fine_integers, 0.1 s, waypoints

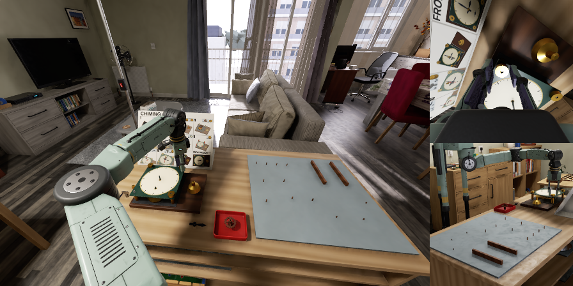R 833 49 94, 0 0 -100, -97 -23 0, 33. Base. Camera 243 -14 605, 82 -13 -56, -16 -99 0
83267,4884,9438,-24618,19487,18,3320,0,0,0

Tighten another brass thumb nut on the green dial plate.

83260,4879,9471,-27382,15339,23,3324,26,0,2
